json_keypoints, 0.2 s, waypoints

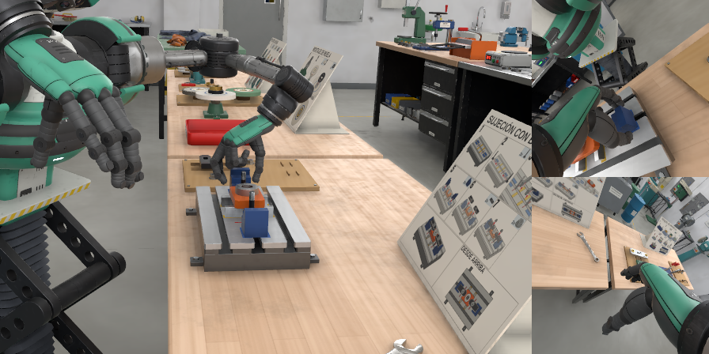R 467 -400 257, 0 1 -100, 100 0 0, 96, tips 15 -12 123, 21 106 124, 4 106 125, -13 107 122, -28 104 102. L 367 241 71, 1 -1 -100, 86 50 0, 52, tips 15 -13 125, 23 -81 126, 6 -81 125, -10 -40 66, -22 -40 59. Base. Camera 880 -943 437, -34 90 -27, 93 37 4
{"right": {"points": [467.1, -401.2, 377.4, 408.7, -400.6, 257.5, 524.7, -400.2, 257.2], "thumb": [15.0, -12.0, 123.1], "index": [21.1, 105.7, 124.2], "middle": [4.0, 106.3, 125.3], "ring": [-12.5, 106.7, 121.6], "little": [-28.1, 104.4, 102.2]}, "left": {"points": [366.3, 241.6, 190.6, 398.3, 258.9, 70.7, 335.7, 222.5, 70.6], "thumb": [14.7, -13.2, 124.6], "index": [23.4, -80.6, 125.6], "middle": [6.2, -80.6, 125.4], "ring": [-10.0, -40.0, 66.4], "little": [-21.6, -39.5, 59.1]}, "base": [0.0, 0.0, 0.000]}

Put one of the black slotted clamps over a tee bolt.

{"right": {"points": [467.6, -401.3, 378.0, 409.3, -400.6, 258.2, 525.3, -400.2, 257.9]}, "left": {"points": [366.4, 241.5, 194.3, 398.4, 258.8, 74.4, 336.0, 222.5, 74.2], "thumb": [14.7, -13.1, 124.6], "index": [23.3, -81.1, 125.6], "middle": [6.2, -79.9, 125.4], "ring": [-10.0, -39.9, 66.4], "little": [-21.4, -39.5, 58.8]}, "base": [0.0, -0.1, 0.000]}
